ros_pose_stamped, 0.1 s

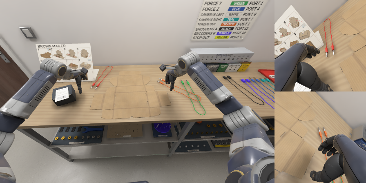R 617 -257 1018, -10 -2 -99, 99 -1 -10, 56, tips 15 11 124, 21 83 125, 4 82 125, -12 82 122, -27 86 110. L 655 282 1033, 8 2 -100, -100 1 -8, 96, tips 15 12 123, 21 -106 124, 4 -106 125, -13 -107 122, -28 -104 102. Base. Head -5 44. Camera 115 -7 1470, 71 -6 -70, -9 -100 0
right_pose: {position: {x: 0.6170, y: -0.2566, z: 1.0177}, orientation: {x: -0.710, y: -0.702, z: 0.042, w: 0.030}}
right_gripper: {position: 0.0564}
right_thumb: {thumb_x: 0.0152, thumb_y: 0.0108, thumb_z: 0.1244}
right_index: {index_x: 0.0210, index_y: 0.0825, index_z: 0.1254}
right_middle: {middle_x: 0.0041, middle_y: 0.0819, middle_z: 0.1254}
right_ring: {ring_x: -0.0124, ring_y: 0.0823, ring_z: 0.1217}
right_little: {little_x: -0.0275, little_y: 0.0856, little_z: 0.1096}
left_pose: {position: {x: 0.6552, y: 0.2823, z: 1.0326}, orientation: {x: -0.703, y: 0.710, z: -0.022, w: 0.035}}
left_gripper: {position: 0.0960}
left_thumb: {thumb_x: 0.0151, thumb_y: 0.0120, thumb_z: 0.1231}
left_index: {index_x: 0.0211, index_y: -0.1057, index_z: 0.1242}
left_middle: {middle_x: 0.0040, middle_y: -0.1062, middle_z: 0.1253}
left_ring: {ring_x: -0.0125, ring_y: -0.1069, ring_z: 0.1215}
left_little: {little_x: -0.0281, little_y: -0.1044, little_z: 0.1022}
base: {forward: 0.0000, left: 0.0000, turn_left: 0.000}
head: {pan: -0.089, tilt: 0.768}

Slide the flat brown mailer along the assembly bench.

right_pose: {position: {x: 0.6563, y: -0.2370, z: 0.9817}, orientation: {x: -0.713, y: -0.699, z: 0.052, w: 0.035}}
right_gripper: {position: 0.0500}
right_thumb: {thumb_x: 0.0157, thumb_y: 0.0194, thumb_z: 0.1239}
right_index: {index_x: 0.0210, index_y: 0.0775, index_z: 0.1254}
right_middle: {middle_x: 0.0040, middle_y: 0.0824, middle_z: 0.1248}
right_ring: {ring_x: -0.0125, ring_y: 0.0817, ring_z: 0.1217}
right_little: {little_x: -0.0276, little_y: 0.0825, little_z: 0.1095}
left_pose: {position: {x: 0.6673, y: 0.2449, z: 0.9917}, orientation: {x: -0.702, y: 0.712, z: 0.021, w: -0.001}}
base: {forward: 0.0000, left: 0.0001, turn_left: 0.000}
